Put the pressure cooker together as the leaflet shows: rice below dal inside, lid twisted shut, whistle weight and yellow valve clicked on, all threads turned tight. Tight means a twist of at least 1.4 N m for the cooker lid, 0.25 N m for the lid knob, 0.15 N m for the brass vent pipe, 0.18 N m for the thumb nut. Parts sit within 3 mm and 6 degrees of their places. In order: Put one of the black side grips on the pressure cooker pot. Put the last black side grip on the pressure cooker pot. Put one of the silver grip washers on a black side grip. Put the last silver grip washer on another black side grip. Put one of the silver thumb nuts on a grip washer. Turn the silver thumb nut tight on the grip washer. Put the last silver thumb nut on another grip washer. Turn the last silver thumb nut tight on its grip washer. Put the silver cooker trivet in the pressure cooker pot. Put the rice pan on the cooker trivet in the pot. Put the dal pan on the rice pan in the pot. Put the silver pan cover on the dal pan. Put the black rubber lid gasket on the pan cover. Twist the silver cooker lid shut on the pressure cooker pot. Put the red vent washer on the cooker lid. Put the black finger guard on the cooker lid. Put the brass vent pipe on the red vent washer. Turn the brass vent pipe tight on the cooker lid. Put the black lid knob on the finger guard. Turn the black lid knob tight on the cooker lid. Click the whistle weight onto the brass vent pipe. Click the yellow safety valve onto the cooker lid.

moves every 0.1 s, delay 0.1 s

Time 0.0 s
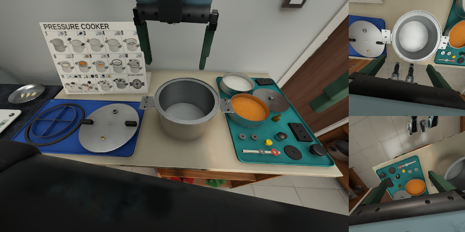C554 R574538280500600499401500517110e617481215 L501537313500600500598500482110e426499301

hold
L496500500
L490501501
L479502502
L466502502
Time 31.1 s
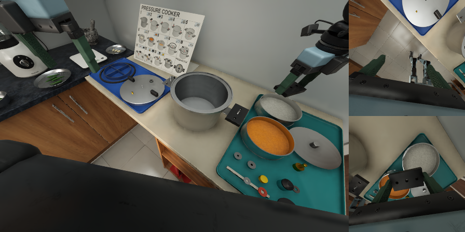C554 R595566327501600500594499535079e626533260 L439542316500600500598500482110e376517282

R492496502
R497499500500499500500
hold
hold
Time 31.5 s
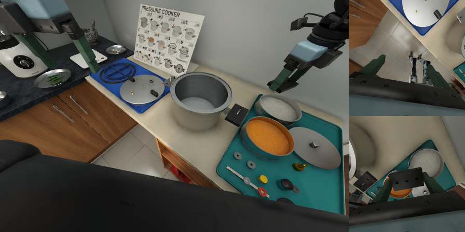C554 R590564328500600500591500542079e624529262 L439542317500600500598500482110e376517282

hold
B500502499
B500504497
B500507495
B500511493
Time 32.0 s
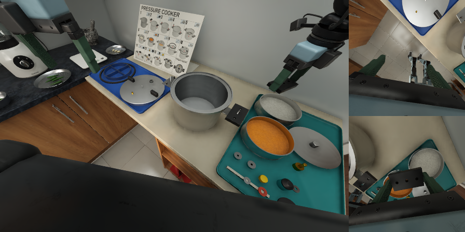C554 R590564328500600500591500542079e623529262 L439542317500600500598500482110e376517282

B500514491
B501517488
B501519487
B501522485
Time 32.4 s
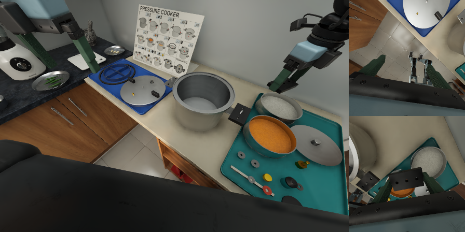C554 R590564328500600500591500542079e624529262 L439542317500600500598500482110e376517282

B500525483
B501527481
B501529480
B501531479
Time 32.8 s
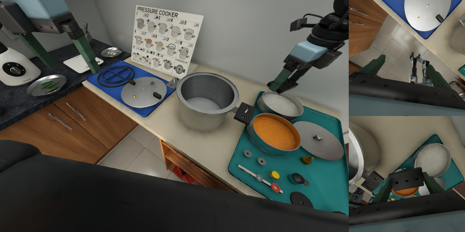C554 R590564328500600500591500542079e624529262 L439542317500600500598500482110e376517282

R500500501 B501533478
B501535476
B501537475
B502538474
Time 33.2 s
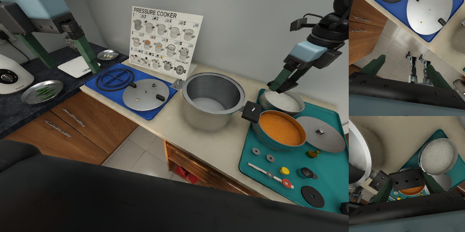C554 R590564328500600500591500542079e624529262 L439542317500600500598500482110e376517282

B502539474
B502539473
B501540473
B501540472
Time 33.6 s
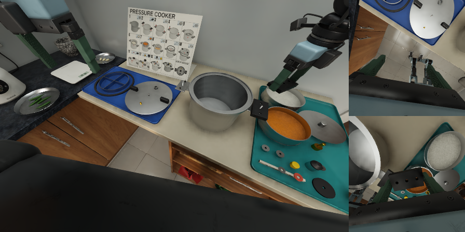C554 R590564328500600500591500542079e624529262 L439542317500600500598500482110e376517282

B501541472
B502540473
B502539474
B502538474
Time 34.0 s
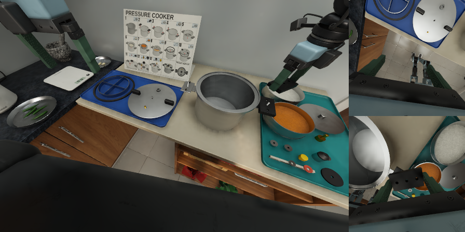C554 R590564328500600500591500542079e624529262 L439542317500600500598500482110e376517282

B501537474
B501537475
B501535476
B501534477
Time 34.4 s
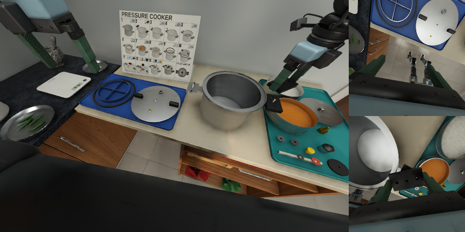C554 R590564328500600500591500542079e624529262 L439542317500600500598500482110e376517282

B501532478
B501529480
B501527482
B501525483
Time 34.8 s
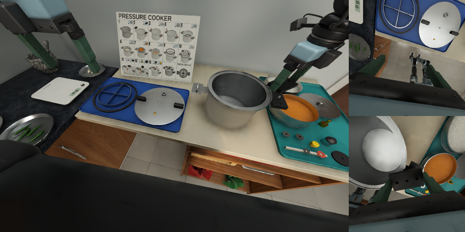C554 R590564328500600500591500542079e624529262 L439542317500600500598500482110e376517282

B501523485
B501519487
B500516489
B500514490
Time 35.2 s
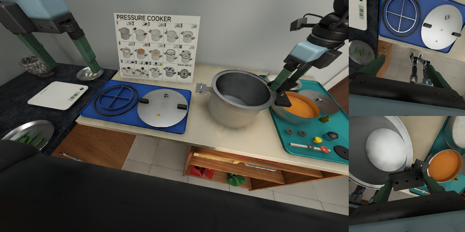C554 R590564328500600500591500542079e624529262 L439542317500600500598500482110e376517282

B500511492
B500508494
B500505497
hold
